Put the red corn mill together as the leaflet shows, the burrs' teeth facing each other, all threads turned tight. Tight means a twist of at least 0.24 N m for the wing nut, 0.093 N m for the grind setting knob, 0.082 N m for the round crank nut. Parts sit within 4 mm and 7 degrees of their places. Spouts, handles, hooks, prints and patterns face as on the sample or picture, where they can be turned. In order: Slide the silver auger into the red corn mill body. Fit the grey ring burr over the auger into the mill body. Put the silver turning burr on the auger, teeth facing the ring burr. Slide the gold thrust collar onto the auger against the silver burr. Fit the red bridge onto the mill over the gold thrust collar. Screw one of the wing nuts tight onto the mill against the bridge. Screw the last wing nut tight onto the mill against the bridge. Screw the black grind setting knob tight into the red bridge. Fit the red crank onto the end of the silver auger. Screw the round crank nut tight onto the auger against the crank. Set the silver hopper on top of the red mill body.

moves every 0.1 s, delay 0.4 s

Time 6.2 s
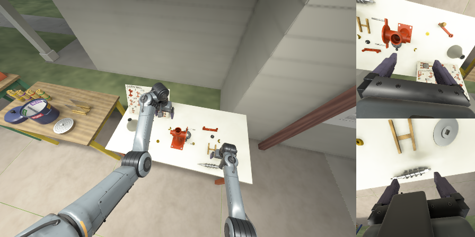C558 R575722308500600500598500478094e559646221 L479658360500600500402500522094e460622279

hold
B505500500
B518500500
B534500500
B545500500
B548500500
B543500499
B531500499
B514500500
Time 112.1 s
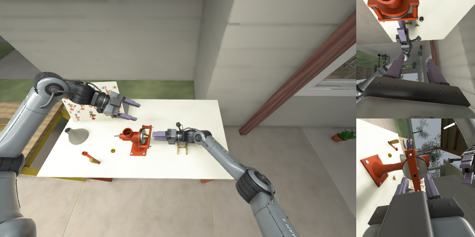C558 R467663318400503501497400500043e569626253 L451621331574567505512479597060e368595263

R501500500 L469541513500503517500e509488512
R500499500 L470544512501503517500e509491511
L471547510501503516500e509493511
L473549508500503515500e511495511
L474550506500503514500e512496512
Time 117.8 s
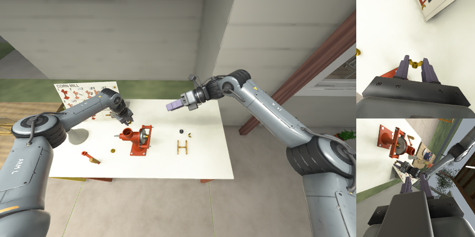C558 R490611330412546491466424445024e587577267 L413689357494599510565496576034e394588288

L518480510505517505500
L519480509505517504500
L519479507505518504500
L519479505505518504500
L519479504505517504500
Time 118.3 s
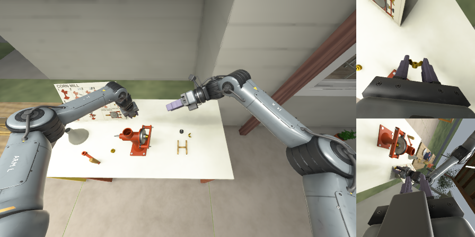C558 R490612330412546491466424445024e588578267 L424677365491597522587497550034e396582291

L519480502505517504500
L520479500505517504500
L520479499505517504500
L520479497505517504500
L520479495506518504500e494487497
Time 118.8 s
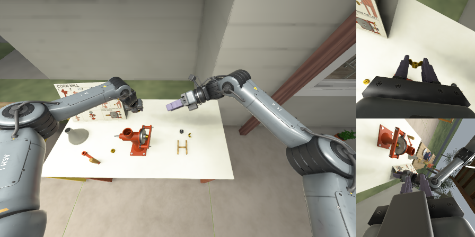C558 R490612330412546491466424445024e588578267 L434666368493594534598501519034e396576291

L519480493505518504500e494486496
L519479492505517504500
L521479490505517504500
L521479488505517504500
L520479487505518504500
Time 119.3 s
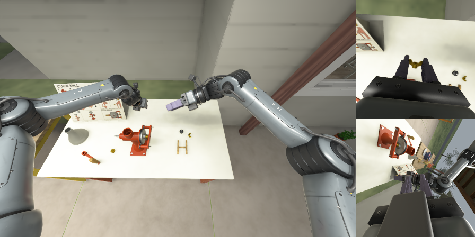C558 R490612330412546491466424445024e588578267 L445654367499589545599509486034e393570290

L520479485505518504500
L520480483505517504500
L520479481505517504500
L520479479505517504500
L520479478505518504500
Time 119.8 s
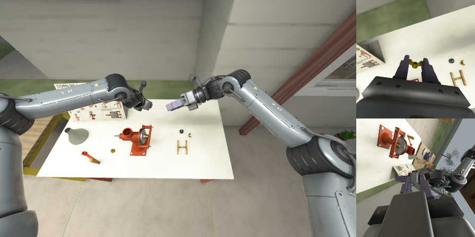C558 R490611330412546491466424445024e588578267 L456643360508585553587519455034e390564287

L520480476505518504500
L520480474505517504500e496489495
L521480472505517504500e499486496
L520480472505517504500e498489496
L518482473505516504500
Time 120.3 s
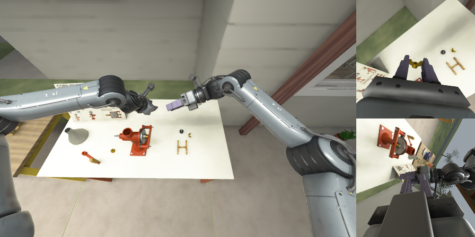C558 R490611330412546491466424445024e588578267 L467631349520580556566531432034e386560284

L515484476504513503500
R500500500 L511489483502509502500
L507493490501506501500
L503497495
L501499499500501500500
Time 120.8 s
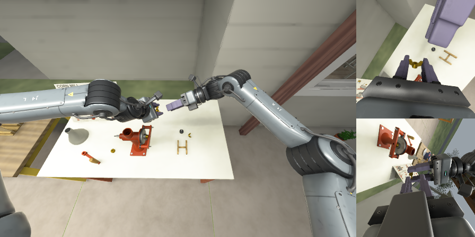C558 R490612330412546491466424445024e588578267 L478621334531577556540543419034e385554282

hold
hold
hold
R498501500
R495503500
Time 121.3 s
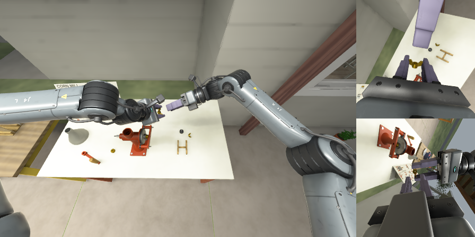C558 R490612330412546491466424445024e588578267 L481618330534576555533545417034e385553282

R491506499
R488508498500500499500
R485509498
R483510498
R484510499
R486508499
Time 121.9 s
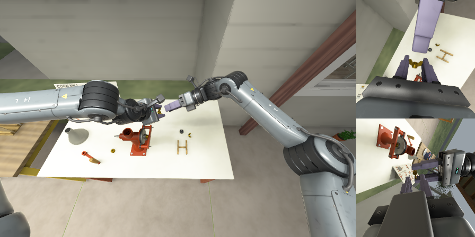C558 R487613330412547491466424445024e586578268 L481618330534576555533545417034e385553282

R490505499
R493504499
R495502499
R497501500
hold
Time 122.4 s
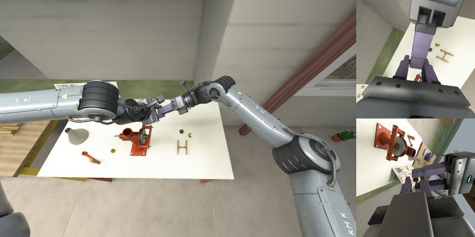C558 R479618329412547491465424445024e581581269 L481618330534576555533545417034e385553282

hold
hold
R500500500500500500475
hold
hold
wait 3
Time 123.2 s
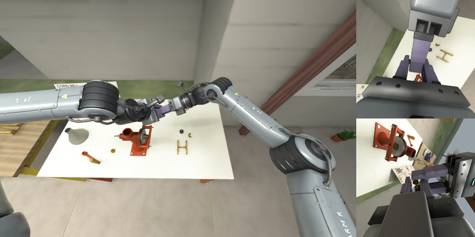C558 R477619329412547491465424445024e580582270 L481618330534576555533545417034e385553282

hold
hold
L500500500500500500523
hold
hold
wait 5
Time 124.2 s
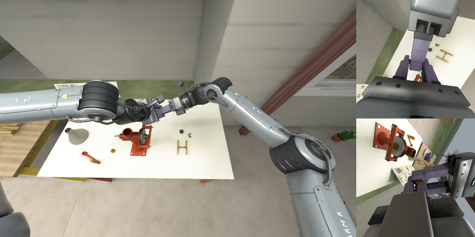C558 R477619329412547491465424445013e580582270 L481618330534576555533545417037e385553281

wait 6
L499499499
L498496497
L496491494
L494485490
R500502499 L492481486
R500504497502499502500 L490480484
R499510494504499504500 L491481487
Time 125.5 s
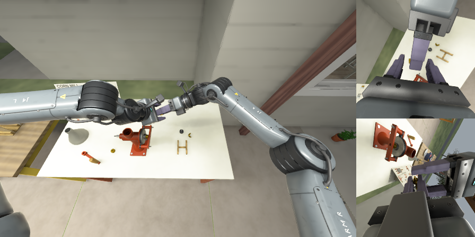C558 R477619329412547491465424445013e580582270 L480617330534576555533545417057e384552281

R499516491507500505500 L494487491
R498522488509499507500 L497493494
R498526485511499509500
R498528484512499509500
R498529483512499509500 L500500500
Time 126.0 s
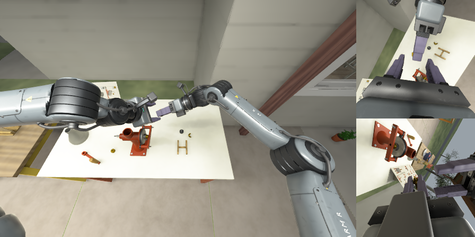C558 R477621328411545491468425442013e582585269 L476608323534576555533545417057e380549276

R498529483512499510500
R498529483512499510500
R498529482512499510500
R498528483513499510500
R498528482513498510500
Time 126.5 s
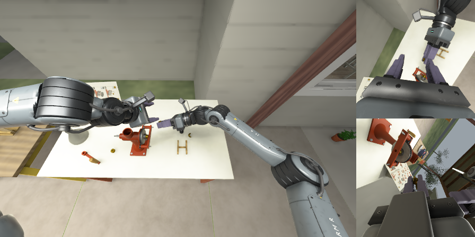C558 R476635320405532497480435427013e590601261 L475606321534576555533545417057e379548275

R498529483512499509500
R496527484511499509500
R494524485510499508500
R490518489508499506500
R488512493505499504500
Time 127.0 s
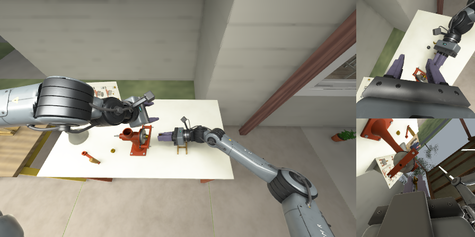C558 R475651310401514500493451413013e592616252 L475606321534576555533545417057e379548275

R488507496503500502500
R490503498
R494501500500500500500
hold
R500499500
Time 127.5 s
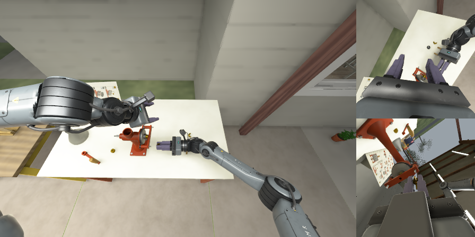C558 R471662303400501500500466406013e586625248 L475606321534576555533545417057e379548275

hold
R500500500
hold
hold
hold
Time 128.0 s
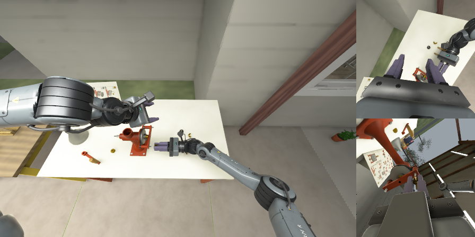C558 R468663303400500500500467406013e584626248 L475606321534576555533545417057e379548275

R498500500
R495500500
R492501501
R490501501
R490501501500501500500
R491500500
R493500500
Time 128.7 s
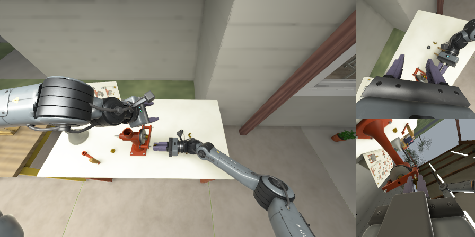C558 R467663303400500500500467406013e584626248 L475606321534576555533545417057e379548275

R494500500
R496500500
R498500501
R499500501
hold
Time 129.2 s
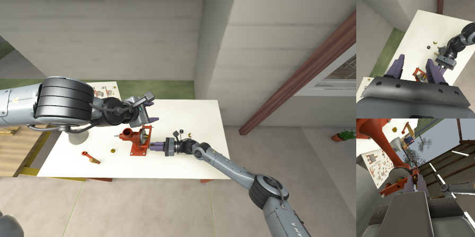C558 R462664303400500500500467406013e580627249 L475606321534576555533545417057e379548275

hold
R499500501486500500500
R499500501471500500500
R499500501459500501500
R499500501450500501500
R499500501446499500500
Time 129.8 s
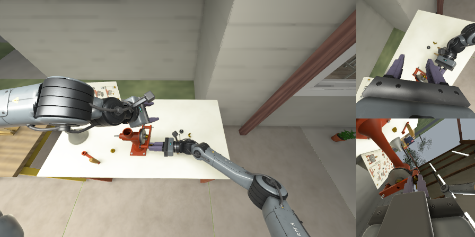C558 R461664303400500501499467406013e579627249 L475606321534576555533545417057e379548275

R499499501446499501500
R499499501446500501500
R499499501446500500500
R499500501445499501500
R499500501445499501500
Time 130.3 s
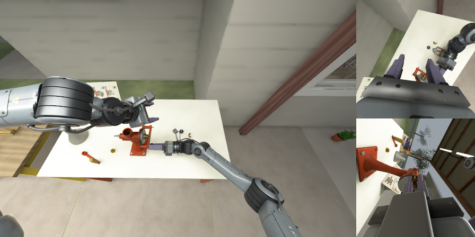C558 R461664303400500501500410456013e577632246 L475606321534576555533545417057e379548275

R499500501446500500500
R499500501446500500500
R499500501445499500500
R499500501445499500500
R499500501445499500500
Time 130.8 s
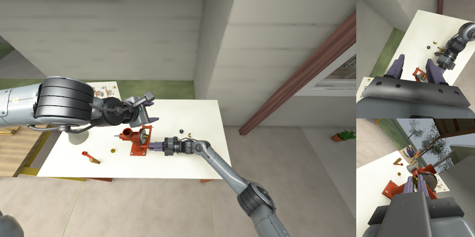C558 R461663303400500500501416554013e571637242 L475606321534576555533545417057e379548275

R499500501445499500500
R500500501446499500500
R500500501446499501500
R500500501445499501500
R500500501445499501500
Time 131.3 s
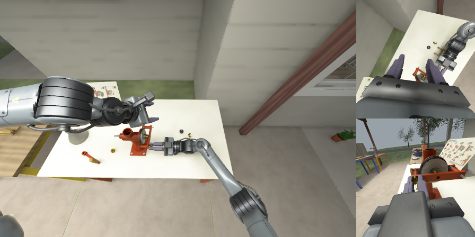C558 R461663303400500501501502600013e564641238 L475606321534576555533545417057e379548275

R500500501445499501500
R500500501446499501500e491500501
R500500501446499501500e498499502
R500500501445499501500e500499503
R500500501445499501500e498499502
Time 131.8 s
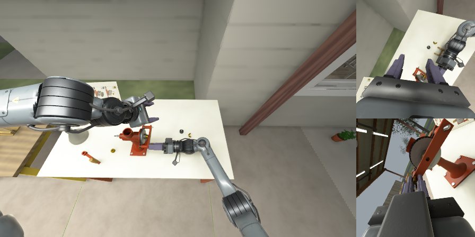C558 R461663303400500501501586551013e557643236 L475606321534576555533545417057e379548275

R500500501446499501500e499499502
R500500501446499501500
R500500501447499501500
R500500501455499501500
R500500501465500500500
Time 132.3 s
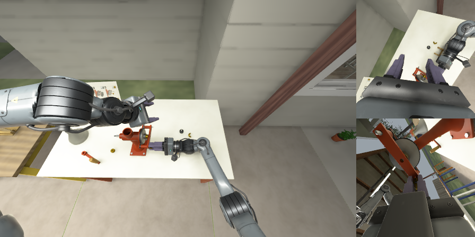C558 R461663303400500501500588453013e555643236 L475606321534576555533545417057e379548275

R500500501479500500500
hold
hold
R500499501500500500530
R501499500
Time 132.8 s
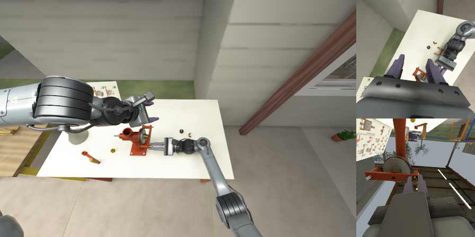C558 R461663303400500501499521402013e551643235 L475605321534576555533545417057e379548275

hold
hold
hold
R499500500502500500500
R500500500513500500500
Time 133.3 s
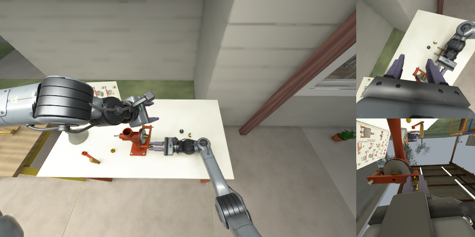C558 R461663303400500501499514401025e550643235 L475605321534576555533545417057e379548275

R500500500526500500500
R500500500538500499500
R500500500547500499500
R500500500550500500500
R500500500551500500500
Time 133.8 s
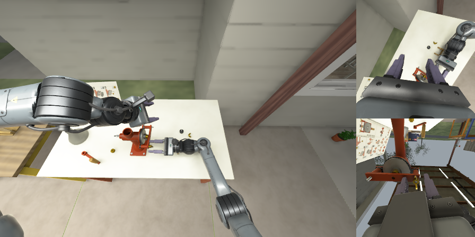C558 R461663303400500500499528404043e551643235 L475605321534576555533545417057e379548275

R500500500551501500500e516497502
R500500500551501500500
R501500500551500499500
R500500500551500499500
R500500500551501500500
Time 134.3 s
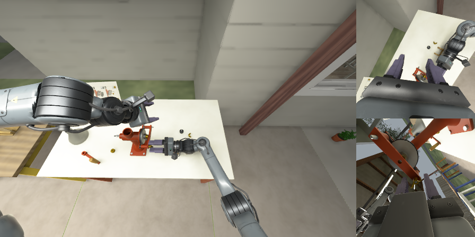C558 R461663303400500500500593462043e556642237 L475605321534576555533545417057e379548275

R500500500551501500500
R500501500550500499500
R500500500551500499500
R501500500551500500500
R500500500551500500500
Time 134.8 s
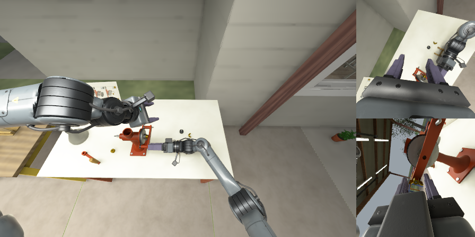C558 R461663303400500501500584555043e564641238 L475606321534576555533545417057e379548275

R500500500551501500500
R500499500550501500500
R500500500550500499500
R500500501551500499500
R500500500551501500500
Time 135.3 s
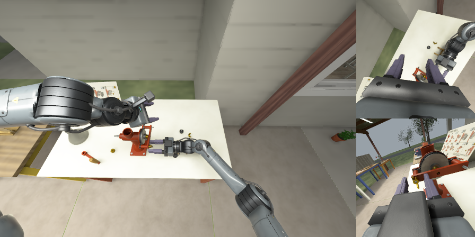C558 R461663303400500500500502600043e571637242 L475606321534576555533545417057e379548275

R500501499551501500500
R500500500551500500500
R500500501551500500500
R500500500550500500500
R500500499550501500500
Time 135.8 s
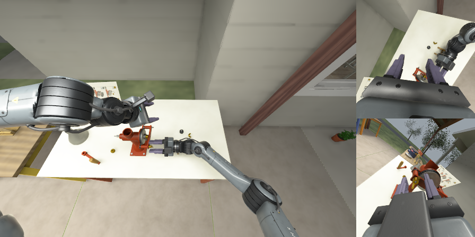C558 R461663303400500501500419558043e576633245 L475606321534576555533545417057e379548275

R500500500551501500500
R500501500551500499500
R500500501551500499500
R499500500551500500500
R499500499551500500500
